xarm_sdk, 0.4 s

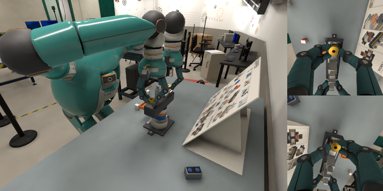R 485 -199 172, -1 0 -100, -99 -16 1, 16, tips 0 -18 145, 12 15 146, -12 16 145. L 510 -72 171, 0 0 -100, 99 -16 0, 15, tips 0 15 145, 12 -19 146, -12 -16 145. Base. Camera 651 -602 433, -38 78 -50, 90 43 -2
right.set_servo_cartesian([484.9, -198.9, 171.6, 179.6, 0.0, -80.9])
right.set_gripper_position(108)
right.move_thumb(0.0, -17.6, 144.7)
right.move_index(11.5, 15.1, 145.5)
right.move_middle(-11.5, 15.9, 145.4)
left.set_servo_cartesian([510.3, -71.6, 170.7, 179.8, -0.2, 80.6])
left.set_gripper_position(104)
left.move_thumb(0.0, 15.3, 144.7)
left.move_index(11.5, -18.6, 146.1)
left.move_middle(-11.5, -16.0, 145.4)
base.move(0.0, 0.0, 0.0)

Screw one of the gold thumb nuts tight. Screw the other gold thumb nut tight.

right.set_servo_cartesian([484.3, -201.3, 172.3, 179.9, -0.2, -129.1])
right.set_gripper_position(18)
right.move_thumb(0.0, -16.5, 144.2)
right.move_index(11.5, 14.7, 145.1)
right.move_middle(-11.5, 15.6, 145.0)
left.set_servo_cartesian([509.3, -72.4, 171.7, 179.9, -0.2, 32.6])
left.set_gripper_position(14)
left.move_thumb(0.0, 14.3, 144.2)
left.move_index(11.5, -17.6, 145.8)
left.move_middle(-11.5, -15.6, 145.1)
